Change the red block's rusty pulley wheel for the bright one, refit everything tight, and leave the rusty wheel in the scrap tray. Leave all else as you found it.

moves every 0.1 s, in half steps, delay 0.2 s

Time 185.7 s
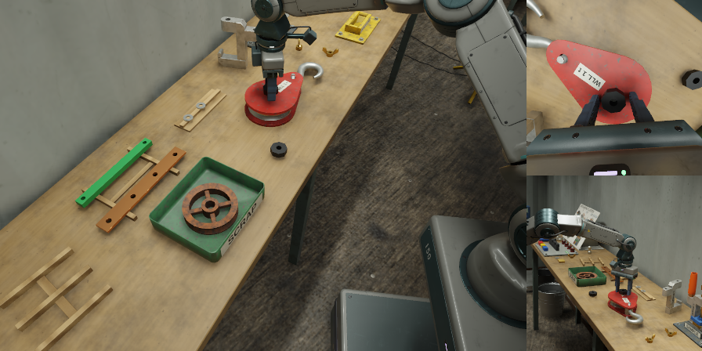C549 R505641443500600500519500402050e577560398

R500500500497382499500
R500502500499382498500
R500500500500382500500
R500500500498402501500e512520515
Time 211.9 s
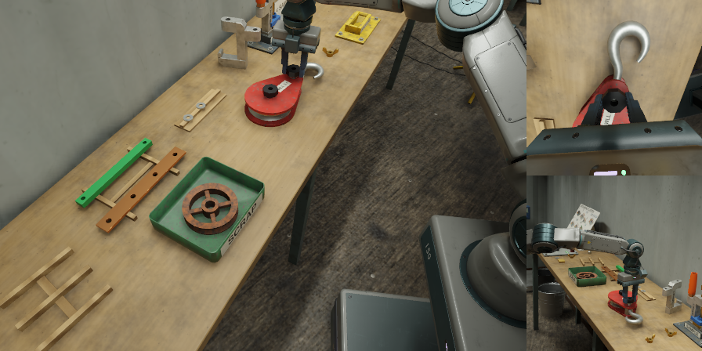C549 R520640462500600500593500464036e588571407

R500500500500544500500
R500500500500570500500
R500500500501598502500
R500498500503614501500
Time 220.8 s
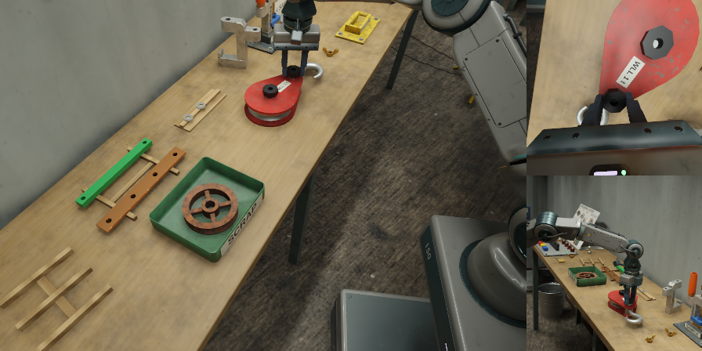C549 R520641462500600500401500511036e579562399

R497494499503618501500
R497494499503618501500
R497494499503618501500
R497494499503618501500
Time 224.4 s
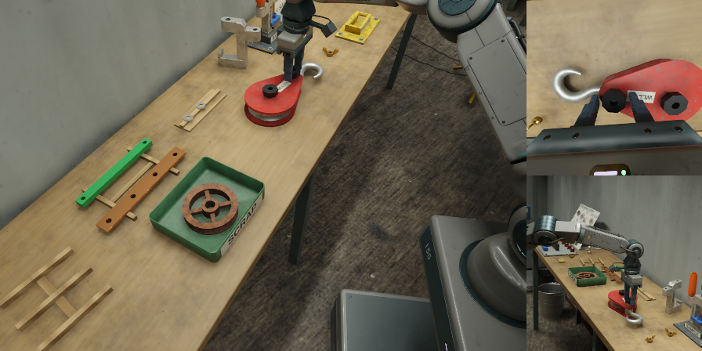C549 R520641462500600500460500408050e583566403

R499500498499382498500
R500502500497382499500
R502500499497382499500
R500500500499382498500e511518511
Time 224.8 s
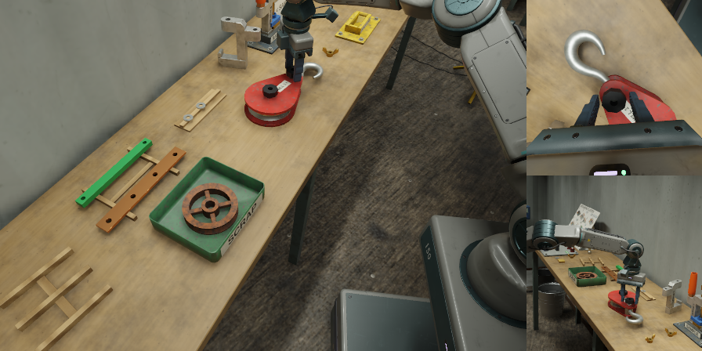C549 R520641462500600500541500409050e586569405

R500500500500382500500
R500500500500388500500
R500502500499420498500
R499502498499456498500
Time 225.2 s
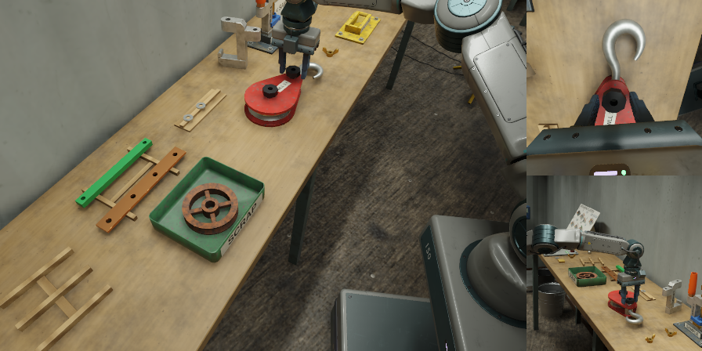C549 R520641462500600500595500469050e588572407

R499500498500482500500
hold
hold
R500500500500502500460
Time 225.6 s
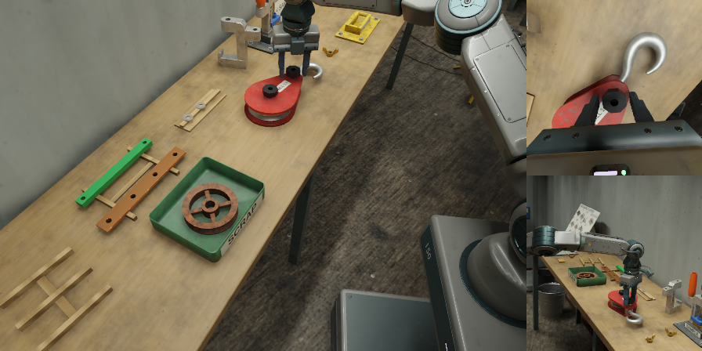C549 R520641462500600500600500508050e589573408

R500500500500500500460
R500500500500500500464
hold
R500498500500508500500
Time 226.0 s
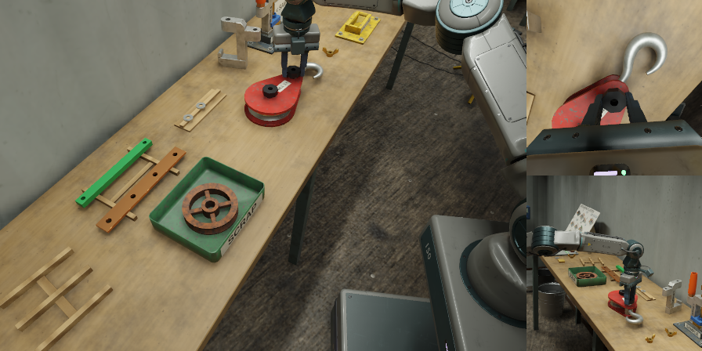C549 R520641462500600500600500509036e589573408

R500498500500546500500e497500499
R500498500500590500500
R500498500501614502500
R500498500503618501500
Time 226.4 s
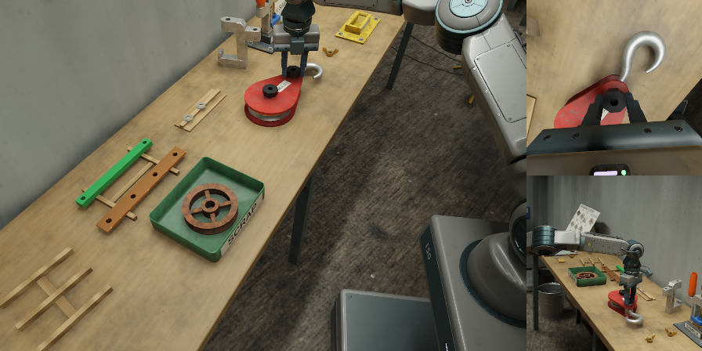C549 R520641462500600500600500497036e589573408

R501498502503618501500e493486492
R500498500503618501500
R502498499503618501500
R502498499504618500500
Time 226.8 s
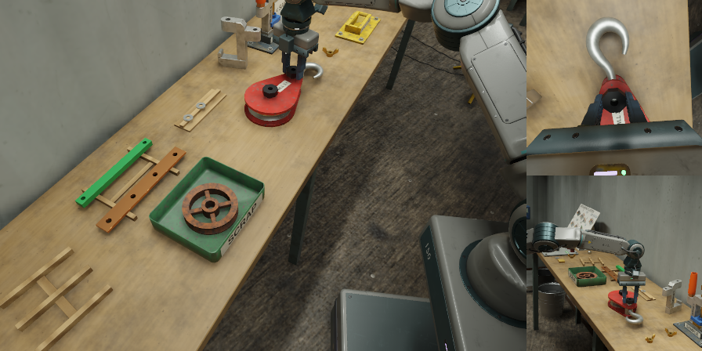C549 R520641462500600499567499425036e586570406

R502496499504618500500e494482489
R502496499504620500500
R500496500504620500500
R500496500504618500500
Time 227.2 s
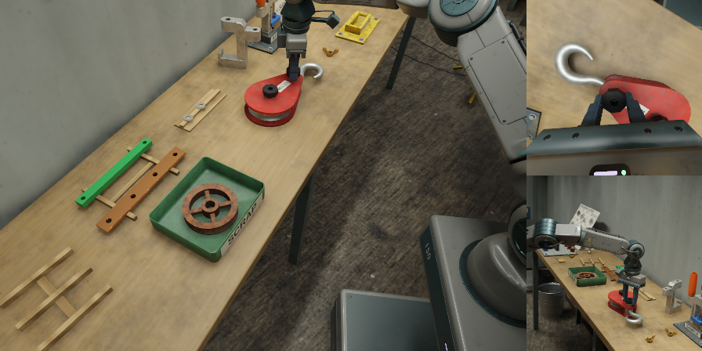C549 R520641462500600499490499401036e584568404

R500496500504618500500
R500496500504618499500e486484486
R499496498504618499500
R499496498504618499500
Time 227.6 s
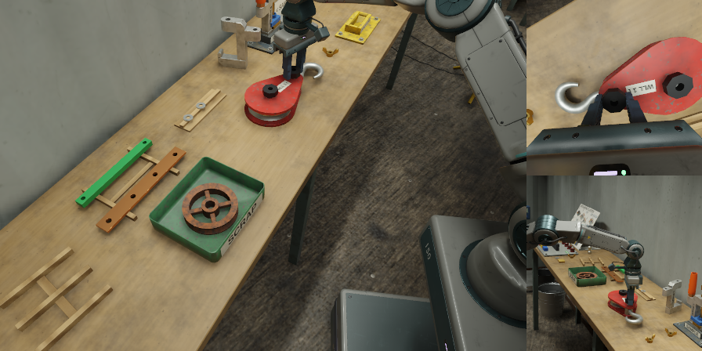C549 R520642462499600499419499441036e581564402

R499494498504618499500
R499494498502618499500e484488487
R497494499503618501500
R497494499503618501500
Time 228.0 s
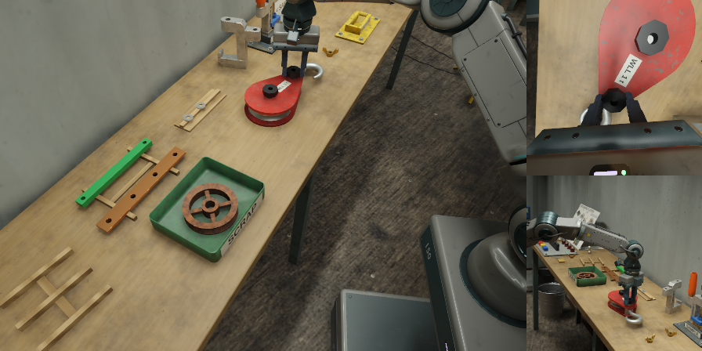C549 R520642462500600499402500520036e578562399

R497494499503618501500
R497494499503620501500e482490486
R496494500504620500500
R496494500504618500500
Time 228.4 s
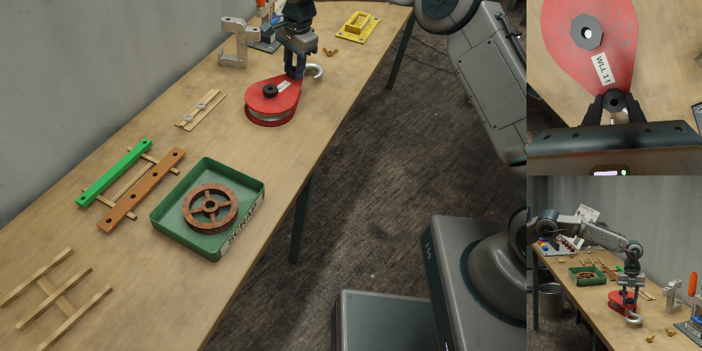C549 R521642462500600499449501586036e574560397

R496492500504618500500
R496492500504612500500e484492485
R496492500504580500500
R496492500503544501500
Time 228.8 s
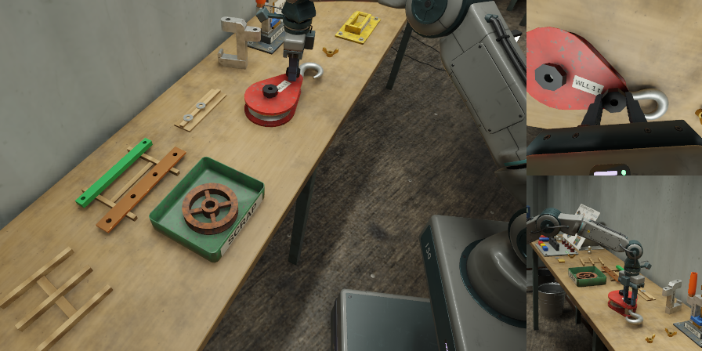C549 R521642462500600499530501595036e570559394

hold
hold
hold
R497492499502500499514
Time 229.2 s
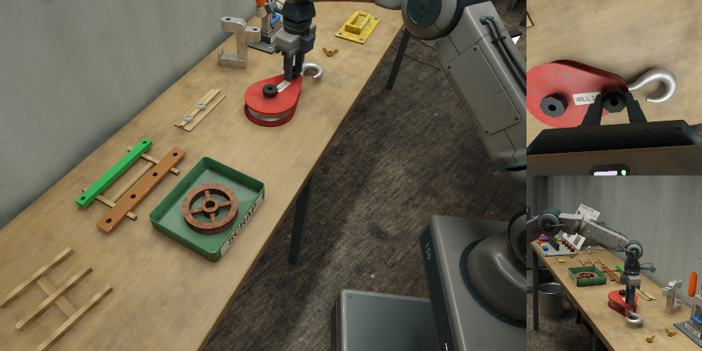C549 R521642462500600499564501577036e569559393

hold
hold
hold
R501502502502474499500
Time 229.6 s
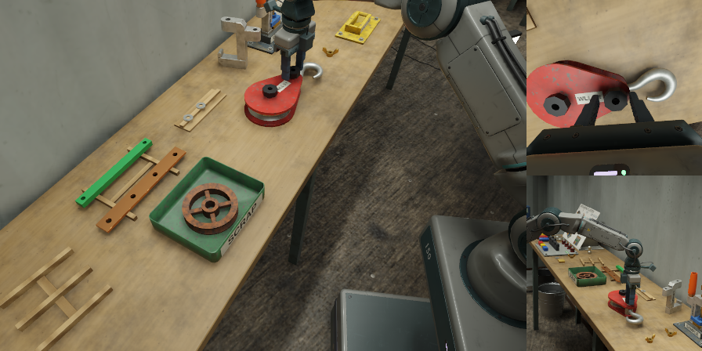C549 R520641462500600499565500576050e568559393

R500500500500430500500
R500500500500396500500
R503502501499384498500
R500502500499382498500e523506515
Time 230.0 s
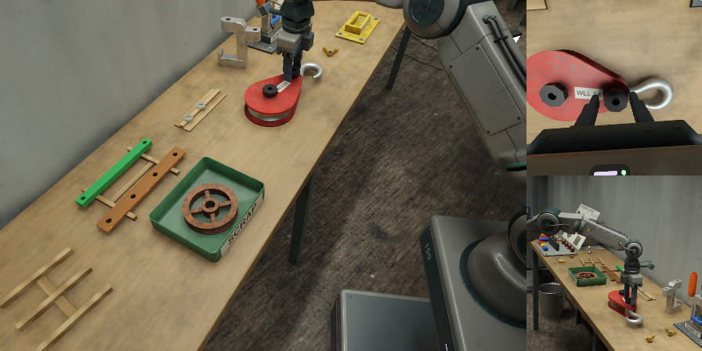C549 R520641462500600500538500592050e569559393

R502500499497382499500
R502500499497382499500
R500500500499382498500
R500502500499382498500e521510516
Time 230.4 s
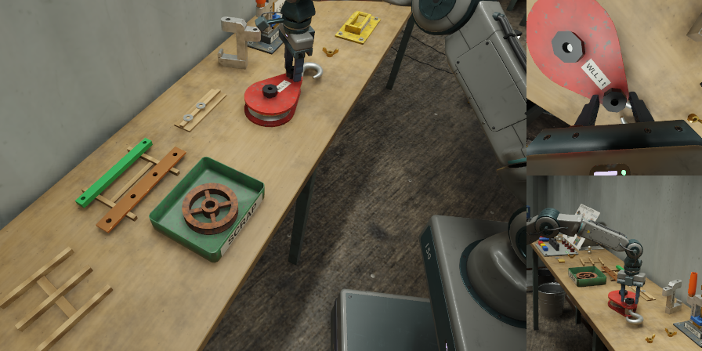C549 R520641462500600500457500591050e573560396

R500500500497382499500
R502500499497382499500
R500500500499382498500
R500502500499382498500e520514514
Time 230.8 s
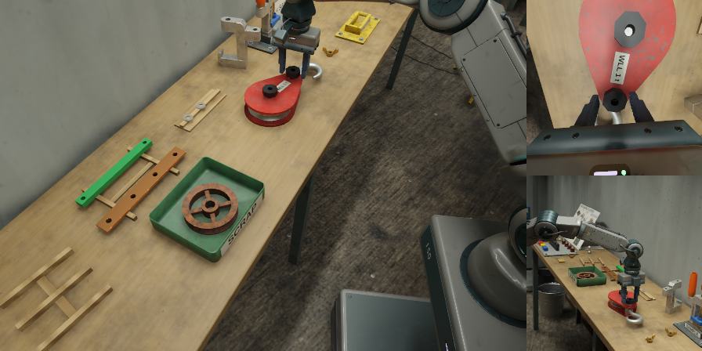C549 R520641462500600500404500529050e577561399

R500502500497382499500
R502500499497382499500
R500500500500382500500
R500500500500382500500
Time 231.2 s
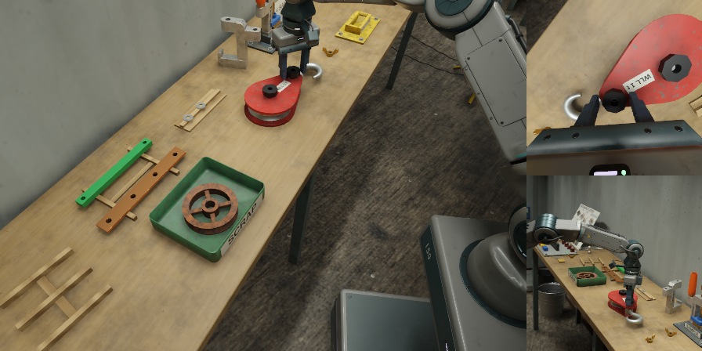C549 R520642462500600500414500449050e581564401

R500500500499382498500e516518513
R500500500499382498500
R500502500497382499500
R502500499497382499500
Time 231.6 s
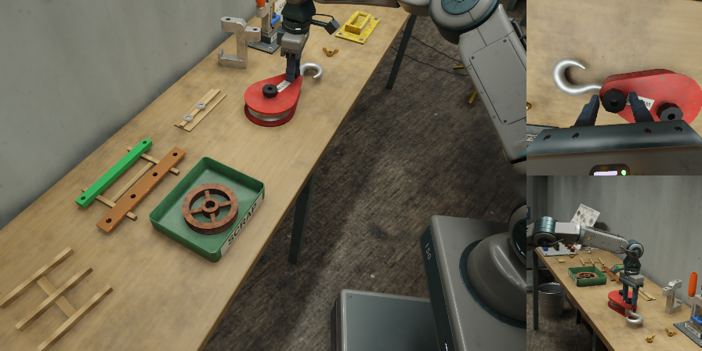C549 R520641462500600500480500402050e584566403

R499502498499382498500e512516510
R500500500499382498500
R500500500499382498500
R500500500498382501500
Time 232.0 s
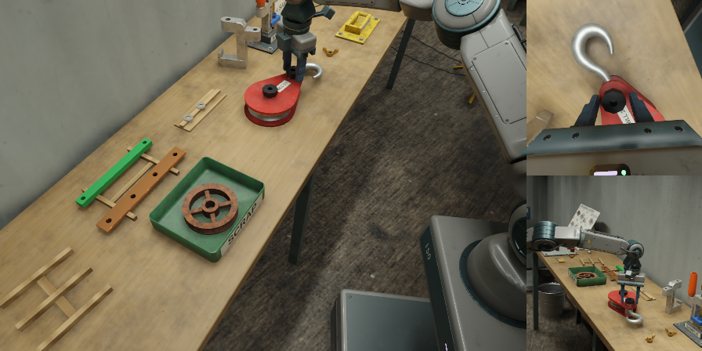C549 R520641462500600500559500419050e586569406

R499500498498382501500e512516510
R500500500499402498500
R500502500499438498500
R500500500500472500500
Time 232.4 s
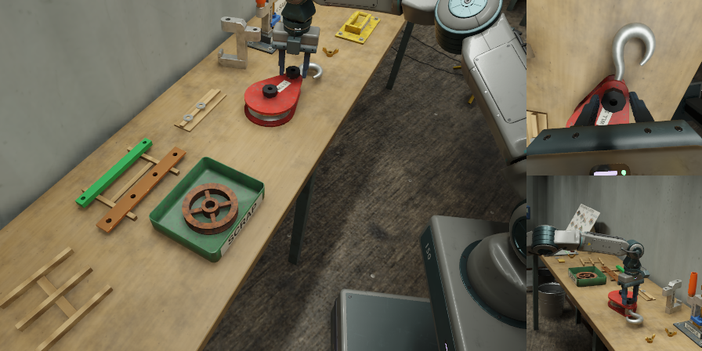C549 R520641462500600500599500489050e588572407

R502500499500490500500
hold
R500498500500500500500
R500498500500502500460
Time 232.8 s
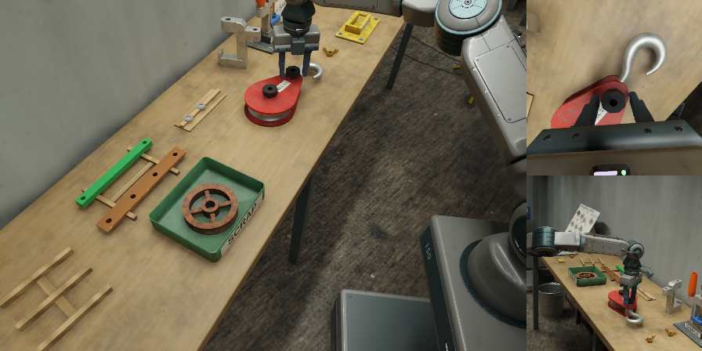C549 R520642462500600500600500509050e589574408

R500500500500502500460
R499500498500500500460
hold
R500500500500524500500
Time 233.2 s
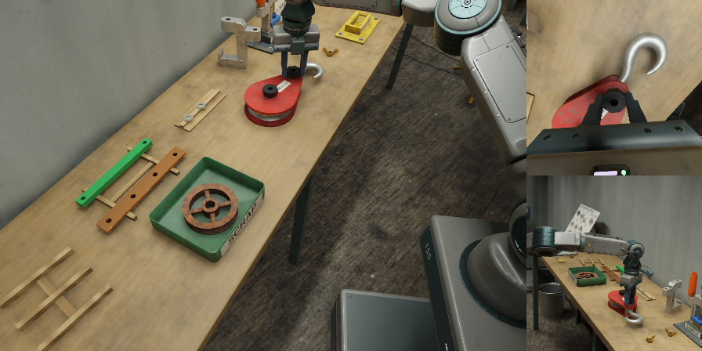C549 R520641462500600500600500508036e589574408

R500500500501570502500e497492497
R500500500503604501500
R500500500503616501500e495486493
R500500500503618501500
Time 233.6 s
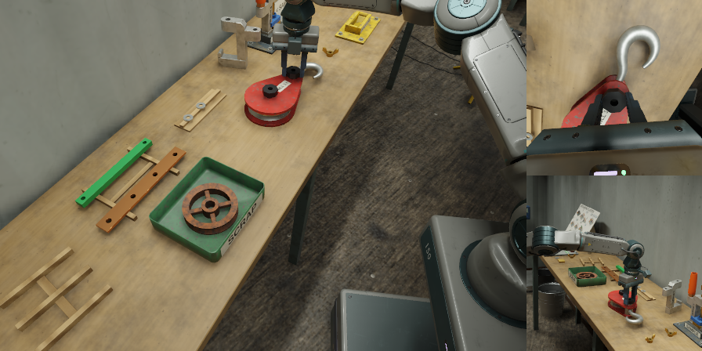C549 R520641462500600499598500478036e588573408

R500500500503618501500
R500500500503618501500
R500498500504620500500e494482489
R500498500504620500500
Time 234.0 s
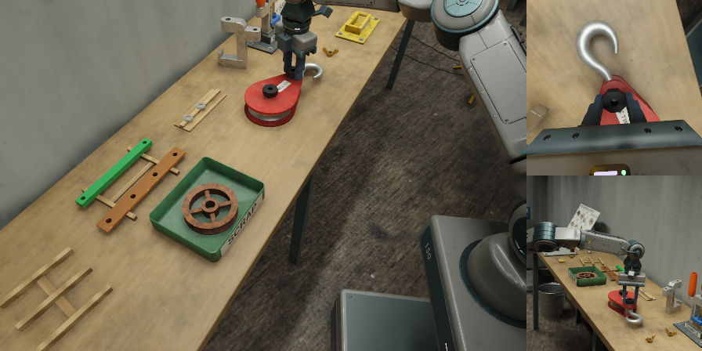C549 R520642462500600499550499413036e586570406

R502498499504618500500
R502498499504618500500
R502498499504618500500e491482488
R500498500504618500500
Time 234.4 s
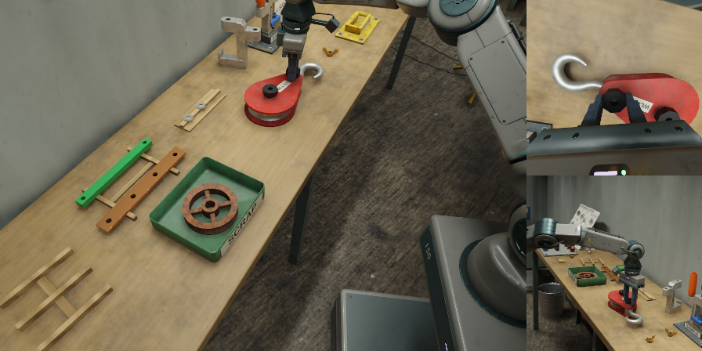C549 R520642462500600499469499405036e584567404

R500498500504618499500
R499496498504618499500
R499496498504618499500
R499496498504618499500e484486487
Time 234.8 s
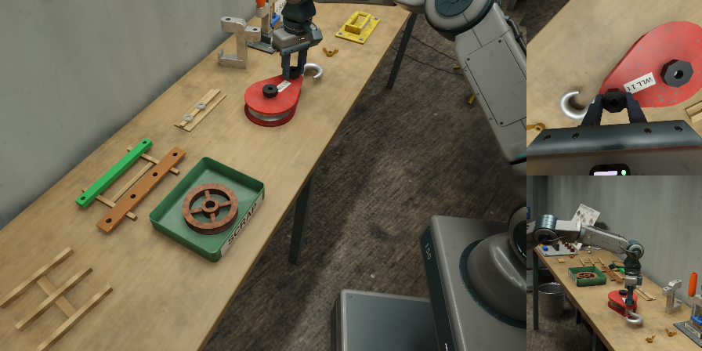C549 R520642462499600499409499459036e581565402

R499496498502618499500
R499496498503618501500
R499496498503620501500
R499496498503620501500
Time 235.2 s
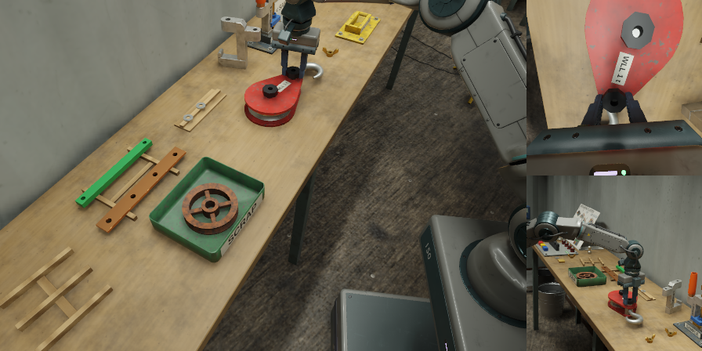C549 R520642462500600499408500540036e578562399

R497496499503618501500e482490487
R497494499503618501500
R497494499503618501500
R497494499504618500500
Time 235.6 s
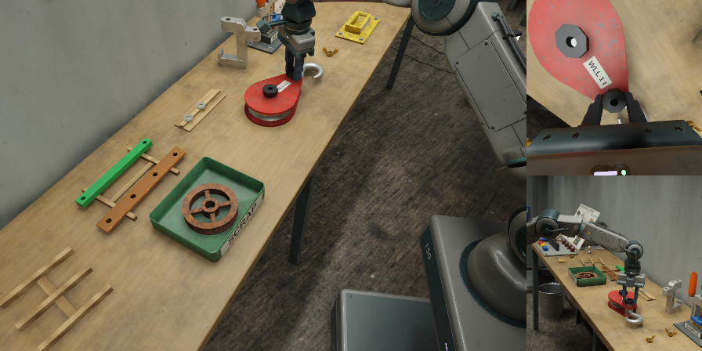C549 R521642462500600499468501595036e574560397

R497494499504618500500e484492485
R497494499504598500500
R497494499504560500500
R497494499504526500500
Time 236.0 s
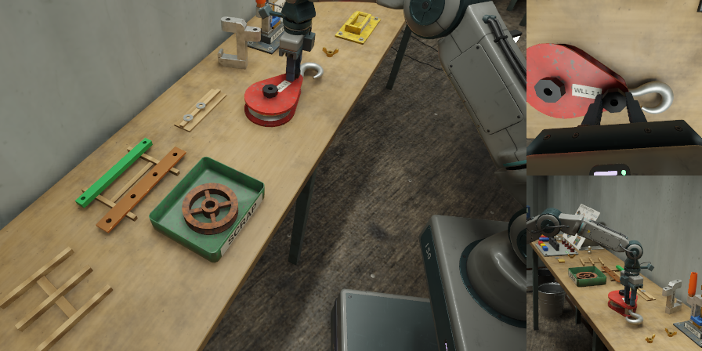C549 R521642462500600498548501588036e570559394

hold
R497494499502502499500
hold
hold
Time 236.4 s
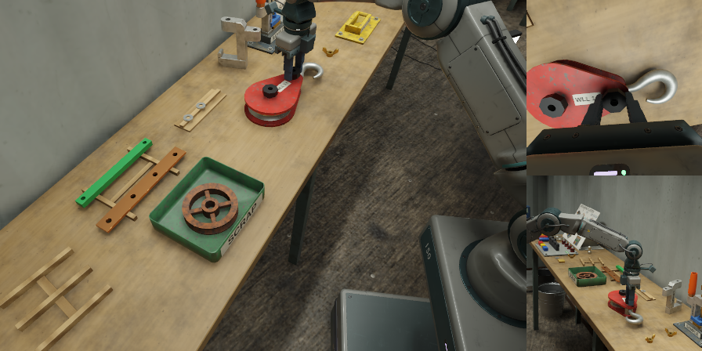C549 R521642462500600499564501577036e569559393

hold
R497494499502498499514
hold
hold
hold
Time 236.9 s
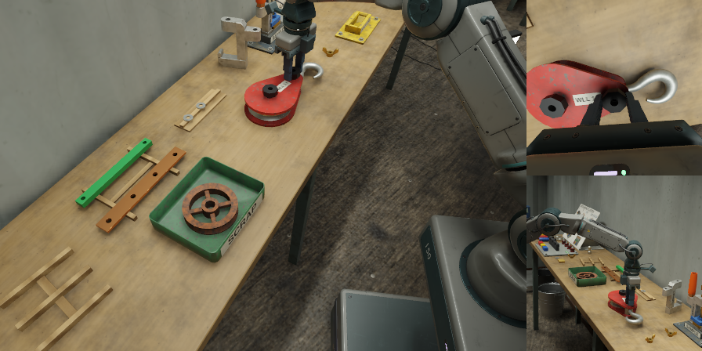C549 R520642462500600499564501577051e569559393

R500500500500474500500
R500500500500430500500
R503502501499396498500
R502502499499384498500e521506516
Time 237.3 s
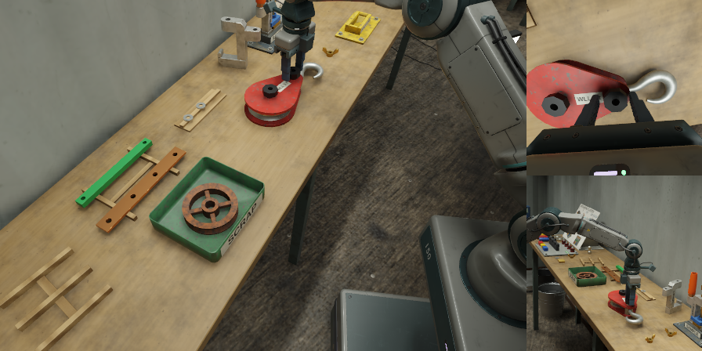C549 R520642462500600500559500581050e569559393

R500500500499382498500
R500500500499382498500
R500500500499382498500
R500502500497382499500e523510515
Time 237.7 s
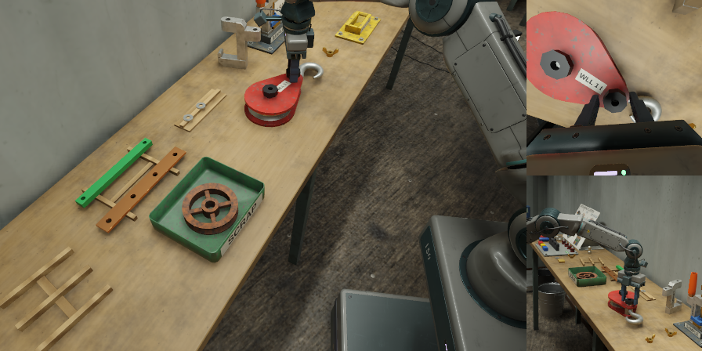C549 R520642462500600500486500599050e573560395

R503500501497382499500
R501500502497382499500
R499500498499382498500
R499502498500382500500e522508513
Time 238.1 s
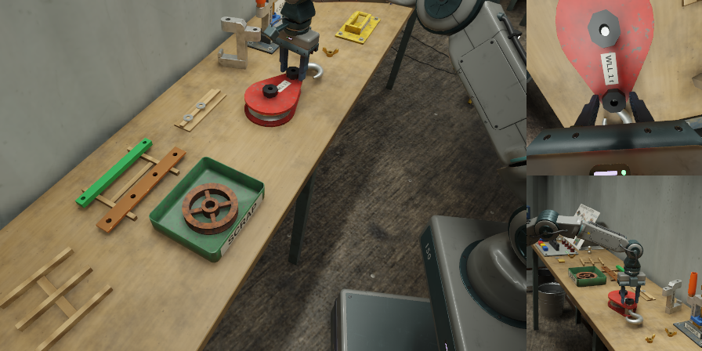C549 R520642462500600500418500557050e576561398

R500500500500382500500
R500500500497382499500
R500500500499382498500e516514513
R502502499499382498500
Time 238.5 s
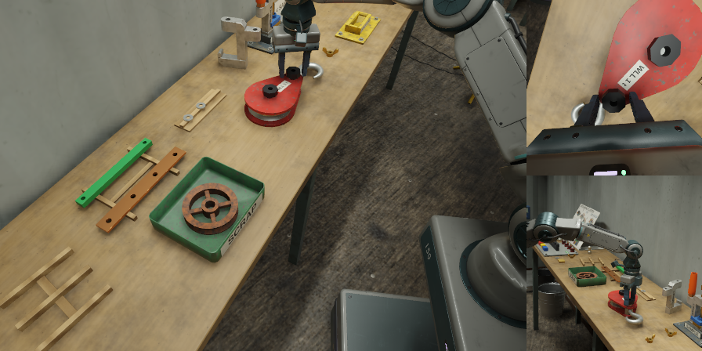C549 R520642462500600500403500477050e580563401

R502500499499382498500
R500500500499382498500e514518514
R500500500499382498500
R503502501497382499500
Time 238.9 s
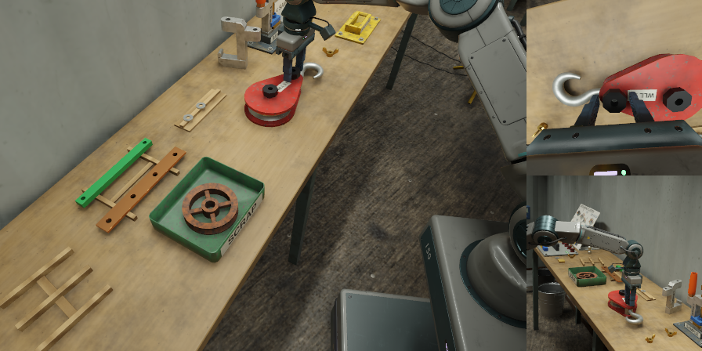C549 R520642462500600500452500412050e583565403

R499500498497382499500
R497502499499382498500e511520513
R500500500500400500500
R502500499500430500500
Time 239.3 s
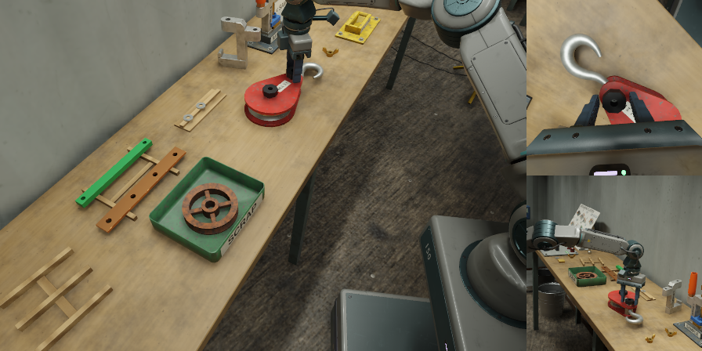C549 R520642462500600500532500405050e586569405

R500500500500462500500
R497500499500484500500
hold
hold
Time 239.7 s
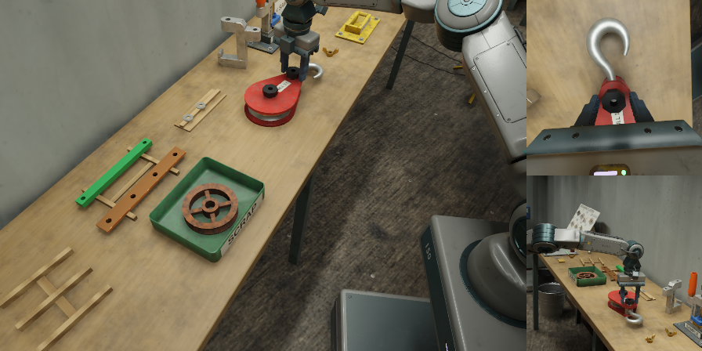C549 R520642462500600500576500435050e588571407

R500498500500502500460
R500498500500500500460
R502500499500500500460
R500500500500500500490
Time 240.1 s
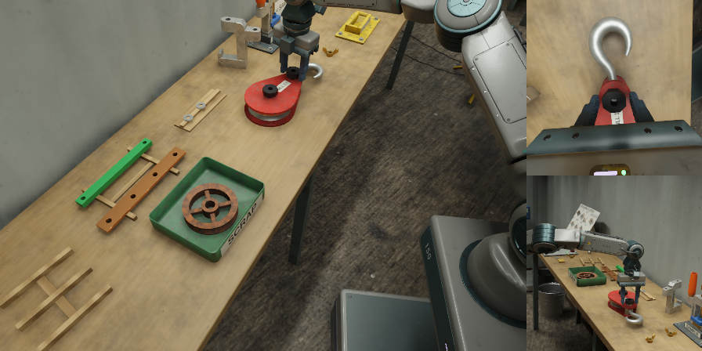C549 R520642462500600500577500436046e588571407

R500500500500526500490
R500500500500570500490
R500500500500604500500
R500500500503616501500e490484491
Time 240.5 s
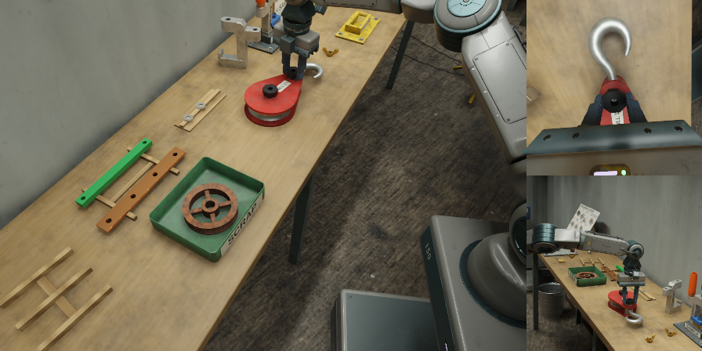C549 R520642462500600500573500432036e587571407

R500500500503618501500
R500500500503618501500
R500500500503618501500e492484490
R500500500504618500500
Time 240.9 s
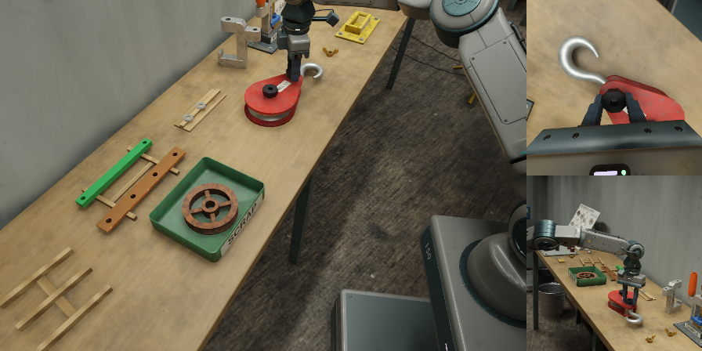C549 R520642462500600499506499400036e585568405

R500500500504618500500
R500500500504618500500
R500500500504618500500e484484487
R500500500504618499500
